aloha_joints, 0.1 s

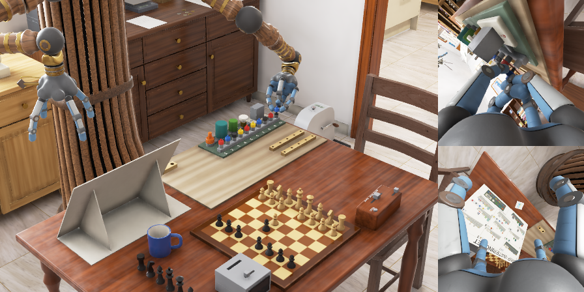R joints 96 78 -90 128 80 -97 -58, 450 -498 1089, 0 0 -100, 0 100 0, 195, tips 0 -110 179, 109 0 179, 0 109 179, -109 0 179. L joints 17 66 124 70 -60 -114 -168, 543 485 829, 38 -81 -45, -18 42 -89, 0, tips 0 -17 153, 18 -1 182, 0 24 112, -18 -1 182. Torso joints 447. Base. Camera 2087 -1455 2042, -61 62 -49, 72 70 -1
[0.303, 1.153, 2.163, 1.228, -1.047, -1.982, -2.940, 0.00, 0.000, -0.017, 0.153, 0.018, -0.001, 0.182, 0.000, 0.024, 0.112, -0.018, -0.001, 0.182, 1.673, 1.356, -1.579, 2.240, 1.397, -1.696, -1.013, 1.00, 0.000, -0.110, 0.179, 0.109, 0.000, 0.179, 0.000, 0.109, 0.179, -0.109, 0.000, 0.179, 0.447, 0.000, 0.000, 0.000]

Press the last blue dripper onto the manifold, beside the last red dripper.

[0.302, 1.151, 2.162, 1.225, -1.045, -1.976, -2.937, 0.00, 0.000, -0.020, 0.149, 0.013, -0.001, 0.180, 0.000, 0.026, 0.113, -0.013, -0.001, 0.180, 1.673, 1.356, -1.579, 2.241, 1.397, -1.696, -1.014, 1.00, 0.000, -0.110, 0.179, 0.109, 0.000, 0.179, 0.000, 0.109, 0.179, -0.109, 0.000, 0.179, 0.447, 0.000, 0.000, 0.000]
